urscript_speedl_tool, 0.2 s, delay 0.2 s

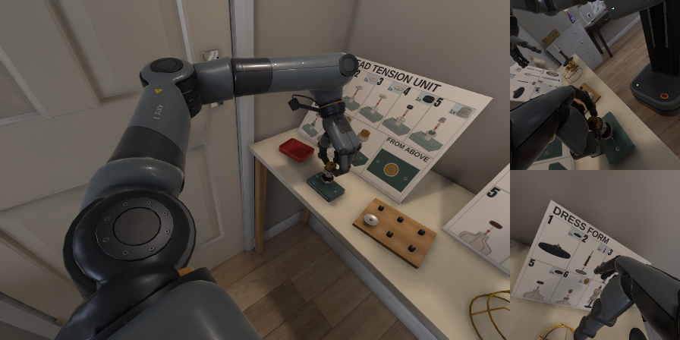R 513 244 155, 0 100 0, 98 0 22, 96, tips 17 -13 122, 29 106 123, 6 107 125, -18 107 121. L 201 391 438, -1 100 -1, -46 0 89, 11, tips 17 -27 108, 26 -65 109, 6 -44 75, -13 -40 67. Camera 471, 0 67 74, 100 0 0

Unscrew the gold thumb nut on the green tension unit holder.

speedl(in_tool([0.000, 0.000, 0.000, 0.00, 0.00, 0.00]), a=5) # right
rq_move(0) # right
set_thumb([0.000, 0.000, 0.000]) # right
set_index([0.000, 0.000, 0.000]) # right
set_middle([0.000, 0.000, 0.000]) # right
set_ring([0.000, 0.000, 0.000]) # right
speedl(in_tool([0.002, 0.002, 0.004, 0.04, -0.01, -1.72]), a=5) # left
rq_move(255) # left
set_thumb([0.005, -0.024, -0.005]) # left
set_index([0.000, 0.025, -0.008]) # left
set_middle([0.000, 0.000, -0.016]) # left
set_ring([0.000, 0.000, -0.016]) # left
